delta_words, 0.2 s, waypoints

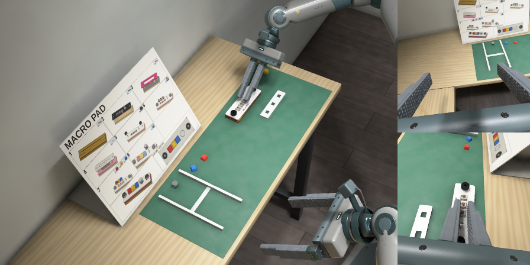R 87 1377 1307, -41 66 -63, -83 0 55, 13. L 130 1103 667, -72 58 37, 50 7 86, 128. Base. Camera 1423, -3 76 64, 100 4 0

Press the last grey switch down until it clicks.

R right 2 up 18 away 2 cw 1 L right 1 up 1 B500500500
